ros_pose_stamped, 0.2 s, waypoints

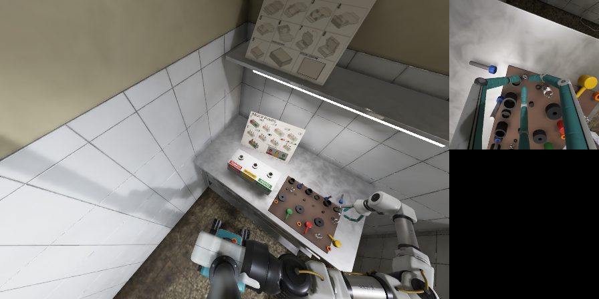R 445 -656 63, 0 0 -100, -85 53 0, 23, tips 0 -18 199, 16 9 200, -15 9 200. Base. Camera 46 8 1095, 51 17 -84, 31 -95 -1
pose: {position: {x: 0.4453, y: -0.6557, z: 0.0634}, orientation: {x: -0.485, y: 0.875, z: -0.002, w: 0.000}}
gripper: {position: 0.0230}
thumb: {thumb_x: 0.0000, thumb_y: -0.0177, thumb_z: 0.1989}
index: {index_x: 0.0158, index_y: 0.0090, index_z: 0.1995}
middle: {middle_x: -0.0154, middle_y: 0.0090, middle_z: 0.1995}
base: {forward: 0.0000, left: 0.0000, turn_left: 0.000}

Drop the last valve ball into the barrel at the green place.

pose: {position: {x: 0.4439, y: -0.6558, z: 0.0507}, orientation: {x: -0.485, y: 0.875, z: -0.002, w: 0.000}}
gripper: {position: 0.0272}
thumb: {thumb_x: 0.0000, thumb_y: -0.0198, thumb_z: 0.1999}
index: {index_x: 0.0178, index_y: 0.0100, index_z: 0.1995}
middle: {middle_x: -0.0174, middle_y: 0.0100, middle_z: 0.1995}
base: {forward: 0.0000, left: 0.0001, turn_left: 0.001}
